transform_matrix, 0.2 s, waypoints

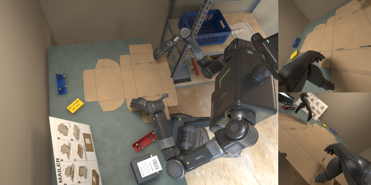R 372 -342 866, 16 21 -97, 75 61 25, 90, tips 15 -6 124, 21 99 125, 4 99 125, -12 100 122, -28 100 105. L 424 67 851, -7 4 -100, -84 54 8, 90, tips 15 6 124, 21 -99 125, 4 -99 125, -12 -100 122, -28 -100 105. Base. Camera 429 549 1960, 3 -47 -88, -97 -23 9
right matrix: -0.646 0.747 0.157 0.372 0.761 0.614 0.207 -0.342 0.058 0.253 -0.966 0.866; gripper: 0.090; thumb: 0.015 -0.006 0.124; index: 0.021 0.099 0.125; middle: 0.004 0.099 0.125; ring: -0.012 0.100 0.122; little: -0.028 0.100 0.105
left matrix: -0.540 -0.839 -0.068 0.424 -0.841 0.539 0.040 0.067 0.003 0.079 -0.997 0.851; gripper: 0.090; thumb: 0.015 0.006 0.124; index: 0.021 -0.099 0.125; middle: 0.004 -0.099 0.125; ring: -0.012 -0.100 0.122; little: -0.028 -0.100 0.105
base: 0.000 0.000 0.000

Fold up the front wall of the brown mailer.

right matrix: -0.721 0.655 0.224 0.341 0.689 0.649 0.321 -0.306 0.065 0.386 -0.920 0.870; ring: -0.013 0.100 0.122
left matrix: -0.646 -0.762 -0.056 0.435 -0.764 0.644 0.043 0.059 0.003 0.070 -0.998 0.851; ring: -0.013 -0.100 0.122
